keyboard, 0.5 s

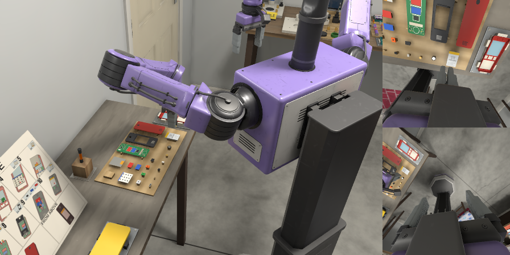R 214 605 1278, 0 100 0, 82 0 57, 94. L -48 865 1158, 0 100 -1, 29 1 96, 7. Base. Camera 962, 2 61 80, 100 -3 0

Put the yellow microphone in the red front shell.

L> d29 f27 w97 x1
